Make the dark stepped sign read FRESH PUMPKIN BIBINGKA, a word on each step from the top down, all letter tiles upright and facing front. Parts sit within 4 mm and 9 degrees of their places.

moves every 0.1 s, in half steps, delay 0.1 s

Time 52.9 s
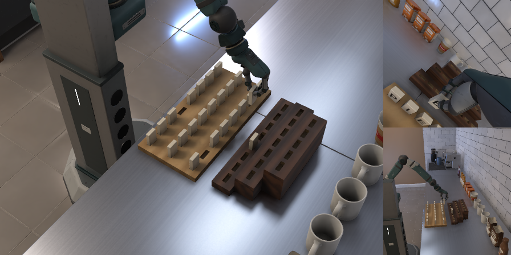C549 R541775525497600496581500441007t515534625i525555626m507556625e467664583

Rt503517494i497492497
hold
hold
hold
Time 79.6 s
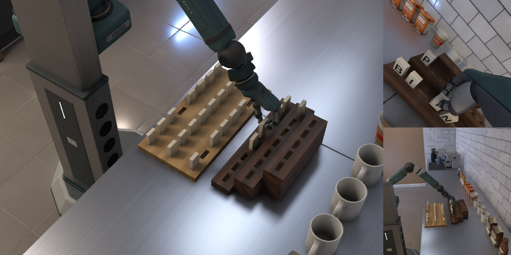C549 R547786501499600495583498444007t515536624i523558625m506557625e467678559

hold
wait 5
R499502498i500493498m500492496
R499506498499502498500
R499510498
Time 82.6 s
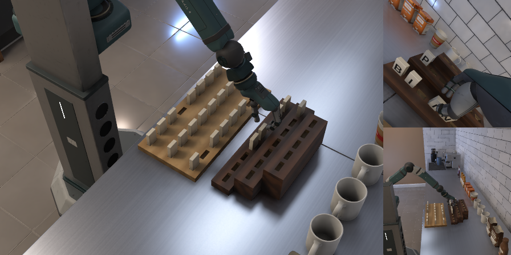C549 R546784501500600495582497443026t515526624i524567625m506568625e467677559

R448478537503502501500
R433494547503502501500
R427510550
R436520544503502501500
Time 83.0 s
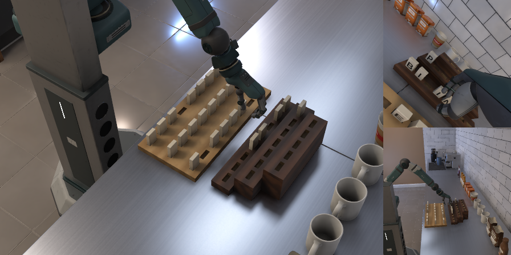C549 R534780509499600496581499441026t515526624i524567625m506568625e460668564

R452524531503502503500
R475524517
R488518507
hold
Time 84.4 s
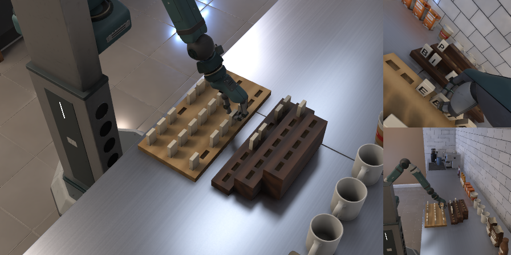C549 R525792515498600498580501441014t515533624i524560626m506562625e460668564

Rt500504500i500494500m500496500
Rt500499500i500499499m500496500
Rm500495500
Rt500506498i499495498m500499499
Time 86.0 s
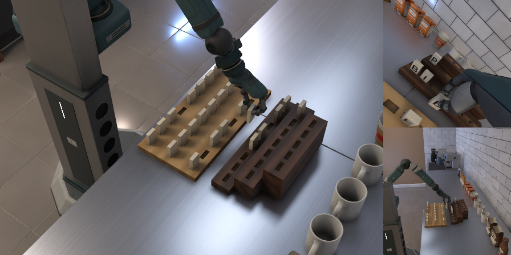C549 R541783511500600501580501440007t515535624i525556626m506558625e462670564

R563508485503502497500
R539512490
R517514495
R506512500
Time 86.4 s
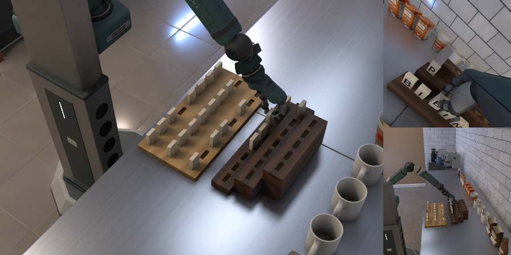C549 R552785508501600503580501440007t515535624i525556626m506558625e469677562

R503508501
R500506500
hold
R498500501
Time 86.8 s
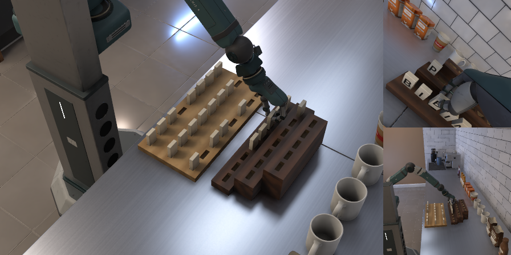C549 R553786508501600503580501440007t515535624i525556626m506558625e470679561

hold
hold
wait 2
R497502499504508494500
R497504497506516489500
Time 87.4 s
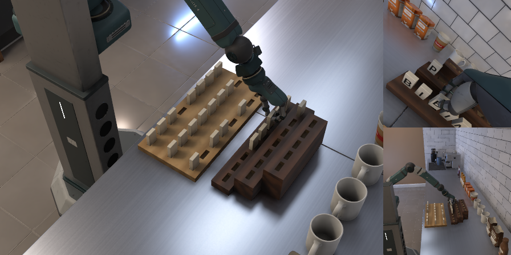C549 R553786508501600503580500440007t515535624i525556626m506558625e470679561

R497506497505512491500
R497510499
R499514498
R499512498
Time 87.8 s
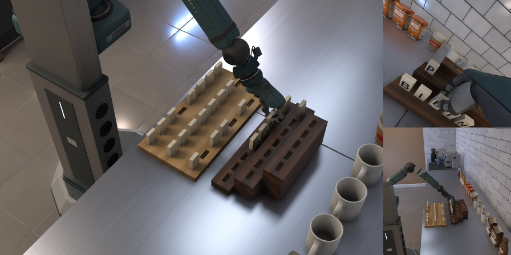C549 R552788508507600505575499434007t515535624i525556626m506558625e470680560

R500506500500500500500
hold
hold
R500500500
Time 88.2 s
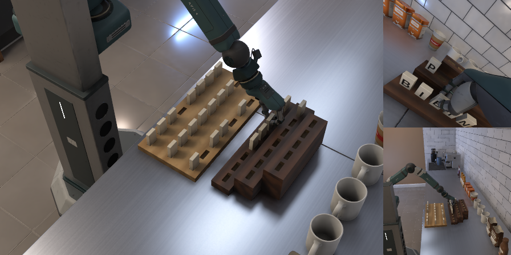C549 R552789508507600505575499434007t515535624i525556626m506558625e471680560

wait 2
R500504500t502508498i498494498m500497499
R498506501t500501500i500499500m500499500
Rt500498500i500502500m500502500
Rt500496500i500504500m500504500
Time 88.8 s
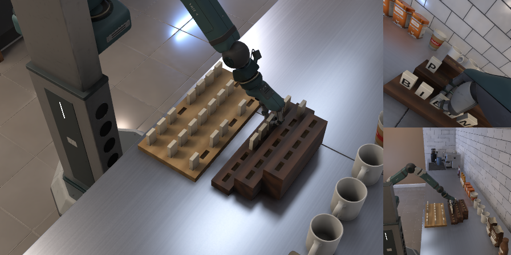C549 R552790508507600505575499434009t515534625i525557626m506558625e471680560

Rt500491500i500513500m500510500
Rt500492500i499512499
Rt500496500i499507499m500504500
R502496499m500502501
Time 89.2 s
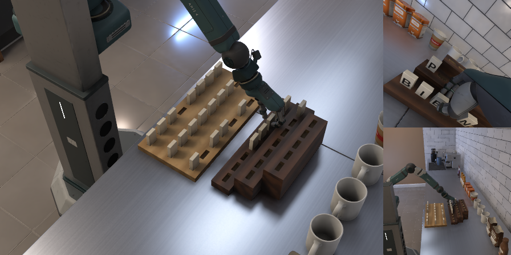C549 R552790508507600505575499434025t515526625i524567626m506565625e471680560

R502486499i500499500
R498468501m501502501
R492450508m501500500
R477444518
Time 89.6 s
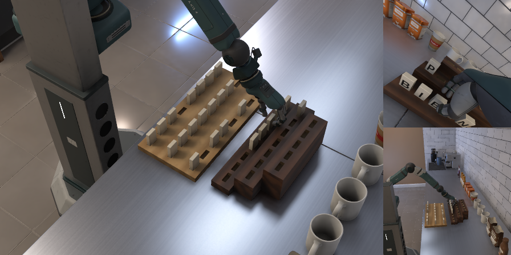C549 R552787508507600505575498434027t515526625i524568625m506568626e470679561

R456450535498498501500
R437464552499496503500
R424478562499496503500
R417492567499496503500m499500500
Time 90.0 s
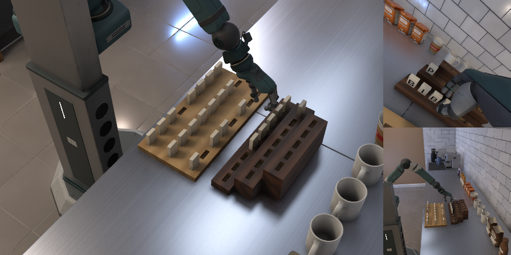C549 R544777515506600505576498435027t515526625i524568626m507567625e462668567

R416502569500496504500
R416508569500496504500
R418514569500496504500
R418520569499496503500
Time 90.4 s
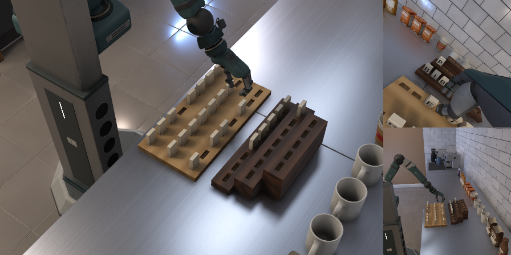C549 R526777529505600504578499437027t515526625i524568626m506567625e451658575

R420522568499496503500
R425524564502496504500
R434526555502496504500
R451524540
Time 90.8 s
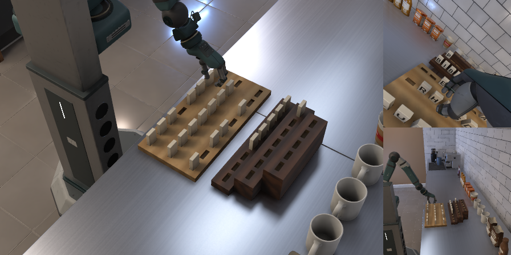C549 R509781542503600503580499439027t515526625i524568626m506567625e444653580

R471520525
R488516512
R495508504
hold
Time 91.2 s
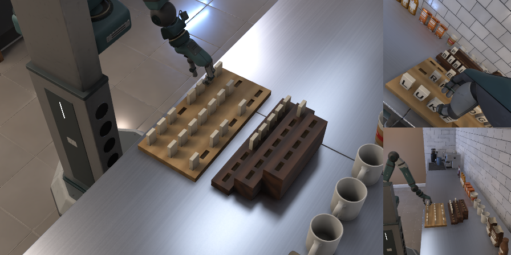C549 R501785548503600504580500440027t515526625i524568626m506567625e444653581

hold
hold
hold
R500514500t500506500i500495500m500495500
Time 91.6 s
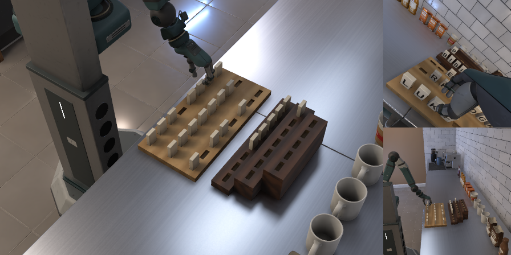C549 R501786549502600504580500440027t515526625i524568626m506567625e444653581

R499528498
R501532497t500506500i500494500m500495500
R502526499t500505500i500494500m500495500
R500514500t500505500i500494500m500495500
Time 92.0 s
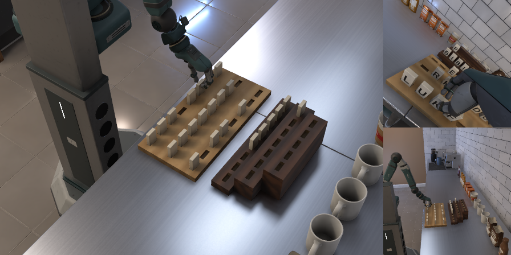C549 R501791548502600504580501440015t515532625i524562626m506562626e448655578

R498504501t500505500i500494500m500495500
Rt500501500m500494500
Rt501506498i499497499m500498499
Rt501513495i499495497m500496497
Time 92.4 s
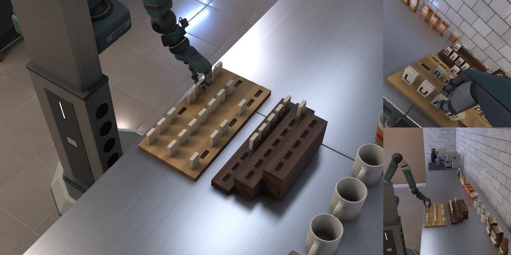C549 R501792548502600504580500440009t515533625i524557626m506557626e449656577

R500502500500498500500t502519493i499493497m500495496
Rt502517494m500493496
Ri498491497
R500498500500500500500
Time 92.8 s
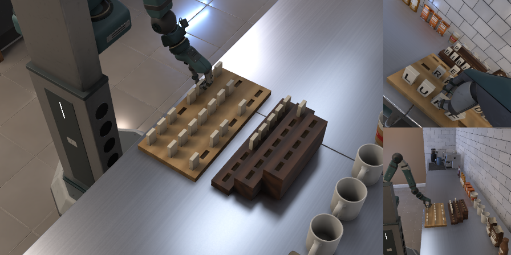C549 R501792548502600503581500441007t515536624i525558626m507558625e450657577

R500490500
R500478500
R504458498
R508440494
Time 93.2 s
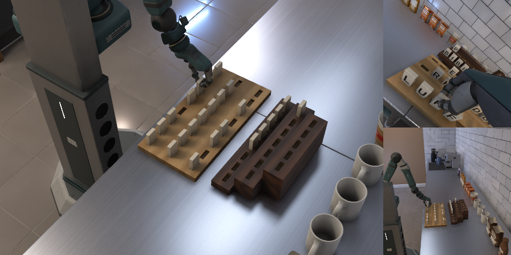C549 R501787548502600503581500441007t515536624i524557626m507558625e445654580

R519436488
R528444484
R528462484
R521480487
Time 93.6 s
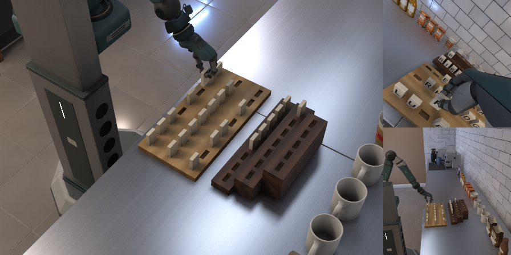C549 R506776545502600504581500441007t515536624i524557626m507558625e438651585

R510492494
R504498498
hold
hold
B497500500
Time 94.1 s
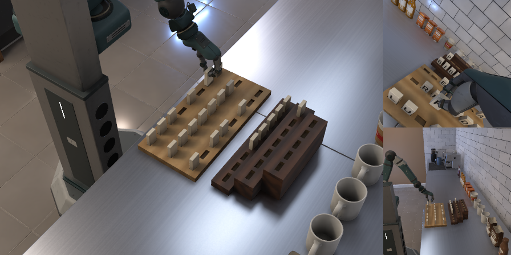C549 R508775545502600504581500441007t515536624i524557626m507558625e438651584

B486500500
B472500500
B458500500
B448500500
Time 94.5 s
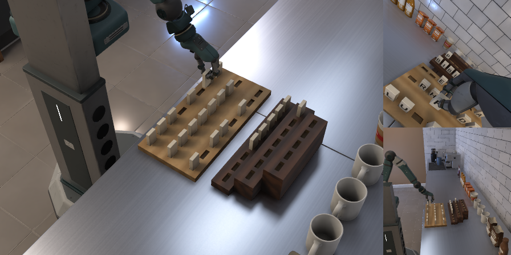C549 R505775540502600503581500441007t515536624i524557626m507558625e435651580

B441500501
B439500501
B441500501
B448500500
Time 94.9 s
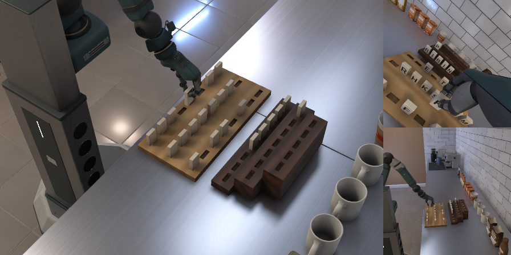C549 R491775521502600504581500441007t515536624i524557626m507558625e421651561

B459500500
B472500500
B486500500
hold
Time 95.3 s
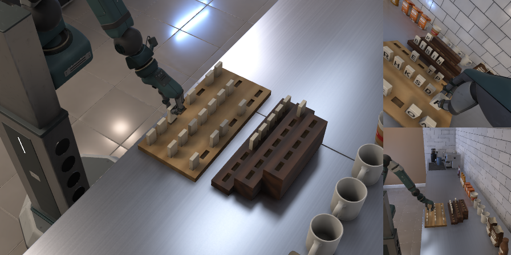C549 R479775506502600504581500441007t515536624i524557626m507558625e410651545

hold
hold
hold
hold
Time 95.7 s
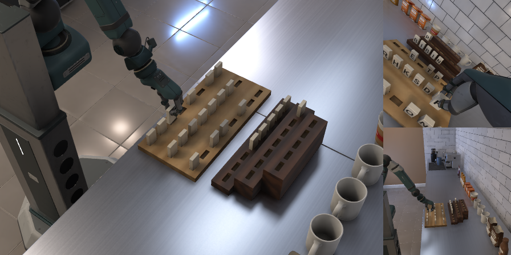C549 R480775506502600504581500441007t515536624i524557626m507558625e410651545

hold
R510498494
R521496483
R541496468500502500500
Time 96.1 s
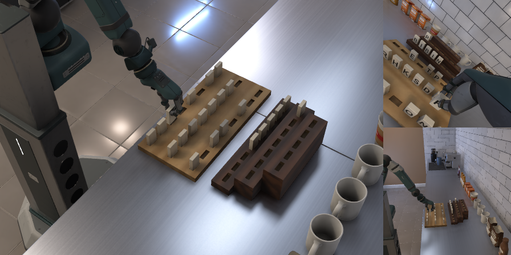C549 R480775505502600504581500441007t515536624i524557626m507558625e410651545

R561498453
R576504443500502500500
R584510437499504498500
R587514434
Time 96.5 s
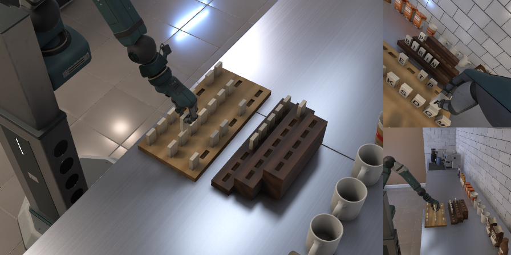C549 R492775496502600504580501440007t515536624i524557626m507558625e418655540

R586518432499504498500
R586522432501504497500
R585526434
R576528443499502498500
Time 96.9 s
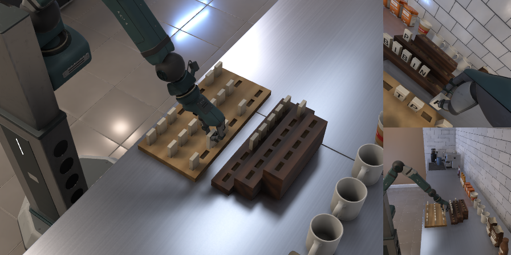C549 R510778482503600505579501438007t515536624i524557626m507558625e431665530

R563528452499502498500
R541526468
R522522484
R508514494
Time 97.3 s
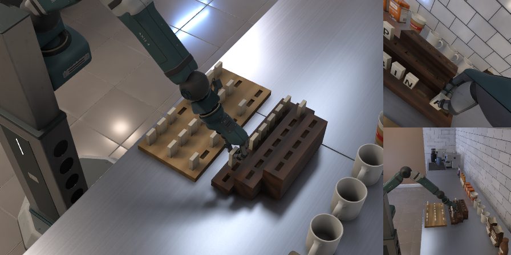C549 R524784472503600505578501437007t515536624i524557626m507558625e441676524

R502510499
R500506500499500498500
hold
hold
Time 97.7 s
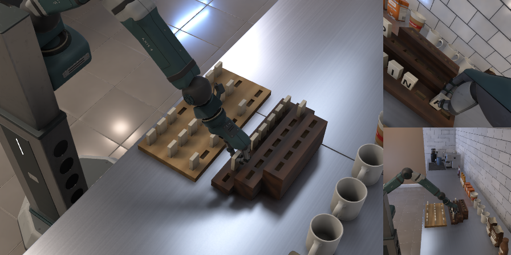C549 R525787472504600505578500437007t515536624i524557626m507558625e442678523

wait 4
R501500502
R502502504
R502506504
R499508503
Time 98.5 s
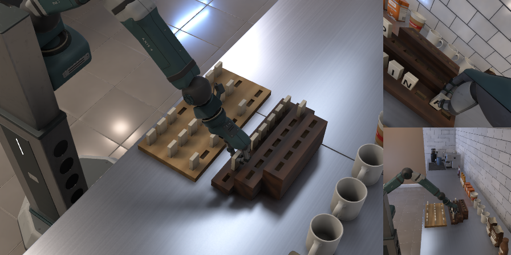C549 R525787472504600505578500437007t515536624i524557626m507558625e442678523

R498510501
R500512500
Rt503515495
hold
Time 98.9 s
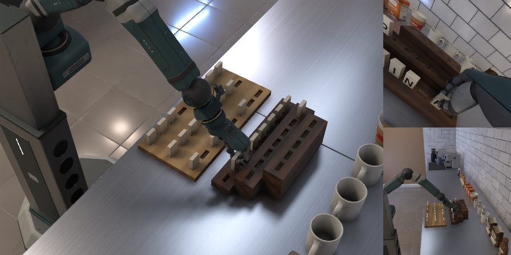C549 R525790472504600505578500437007t515536624i524557626m507558625e443680522

hold
hold
hold
R500504500t502511497i499493498m499494498
R500508500t501504499i500498499m500498499
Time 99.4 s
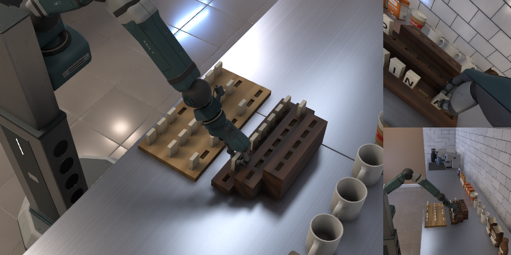C549 R525790472504600505578500437007t516536624i524557626m507558625e443680522

Rt500499500i500501500m500501500
Rt500497500i500503500m500504500
Rt500495500i500505500m500505500
Rt500491500i499510500m500509500
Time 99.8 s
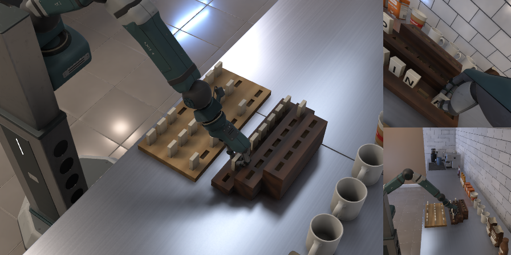C549 R525791472504600505578500437012t516533624i524560626m507561625e443680522

Rt500494500i499507500m500506500
R500496500
R500488500m500504501
R497472499
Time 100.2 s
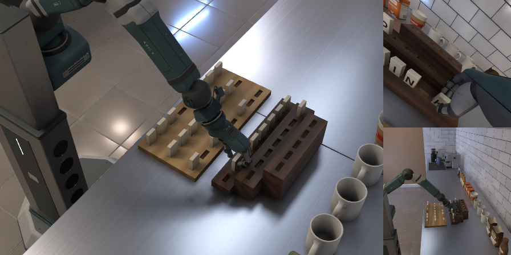C549 R525790472504600505578500437025t515527624i523567626m507566625e443680522

R492452501m500501500
R479446502498500501500m500499500
R457454505497498503500
R431474507495496504500
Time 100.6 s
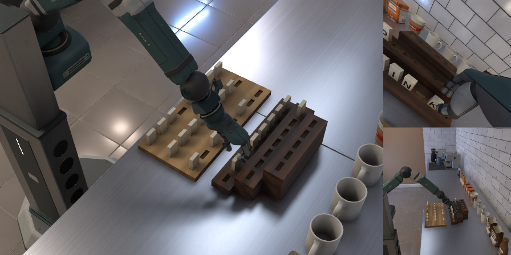C549 R523782472504600504578499437027t515526624i523567626m507568625e439675524

R411496509494496507500
R403514512494496507500
R413526510494496507500
R431530507494496507500
